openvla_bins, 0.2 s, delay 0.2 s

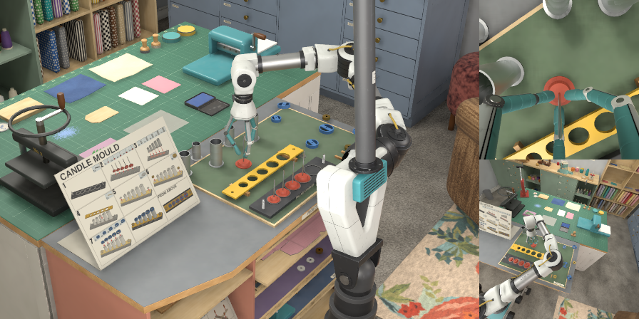R 13 -24 2499, 0 84 55, 98 10 -15, 17, tips 0 -14 199, 14 8 199, -13 7 199. Base. Camera 2275, 1 -83 -55

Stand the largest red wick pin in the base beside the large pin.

128 128 128 128 128 128 20 128 125 129 132 130 130 123 131 130 128 128 128
